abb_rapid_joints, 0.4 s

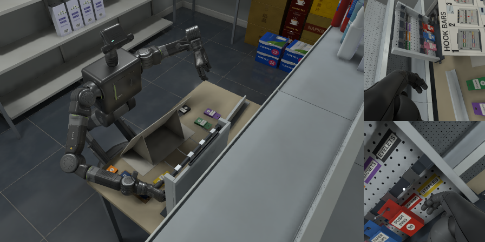R joints 34 45 -36 84 128 -11 10, 626 -218 85, 37 92 -11, 92 -38 -2, 62, tips 15 8 124, 24 86 126, 6 85 125, -10 41 66, -21 39 59. L joints 94 72 -45 120 93 -91 -17, 415 310 340, 35 31 -89, -56 83 7, 64, tips 15 -7 124, 24 -86 125, 7 -86 126, -10 -40 66, -21 -39 60. Torso joints 231. Base. Camera 1106 -778 1279, -43 55 -71, 79 62 0
T_ROB_R: MoveAbsJ [33.8,45.1,-36.2,83.9,127.6,-11.1,10.3], vmax, fine, tool0;
T_ROB_R: g_MoveTo 62.5;
T_ROB_R: Set_thumb [14.5,8.2,124.4];
T_ROB_R: Set_index [23.6,86.0,125.7];
T_ROB_R: Set_middle [6.2,85.4,125.3];
T_ROB_R: Set_ring [-9.7,40.7,66.2];
T_ROB_R: Set_little [-21.5,39.0,59.3];
T_ROB_L: MoveAbsJ [94.1,71.9,-44.7,120.2,93.3,-90.9,-17.2], vmax, fine, tool0;
T_ROB_L: g_MoveTo 63.5;
T_ROB_L: Set_thumb [14.5,-7.1,124.2];
T_ROB_L: Set_index [23.7,-85.6,125.4];
T_ROB_L: Set_middle [6.7,-85.7,125.5];
T_ROB_L: Set_ring [-9.7,-40.4,65.8];
T_ROB_L: Set_little [-21.4,-39.3,59.7];
Set_torso [231.3];
Set_base [0.0,0.0,0.0];

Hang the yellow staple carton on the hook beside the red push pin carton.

T_ROB_R: MoveAbsJ [37.1,60.9,-44.1,94.4,127.7,-16.9,18.7], vmax, fine, tool0;
T_ROB_R: g_MoveTo 62.6;
T_ROB_R: Set_thumb [14.6,8.1,124.4];
T_ROB_R: Set_index [23.5,86.1,125.7];
T_ROB_R: Set_middle [6.1,85.4,125.2];
T_ROB_R: Set_ring [-9.8,40.7,66.4];
T_ROB_R: Set_little [-21.3,39.0,59.3];
T_ROB_L: MoveAbsJ [94.2,71.9,-44.6,120.2,93.3,-91.0,-17.2], vmax, fine, tool0;
T_ROB_L: g_MoveTo 63.9;
T_ROB_L: Set_thumb [14.6,-7.2,124.3];
T_ROB_L: Set_index [23.6,-85.8,125.5];
T_ROB_L: Set_middle [6.6,-85.9,125.5];
T_ROB_L: Set_ring [-9.7,-40.5,65.9];
T_ROB_L: Set_little [-20.6,-39.5,59.0];
Set_base [0.0,0.1,0.0];
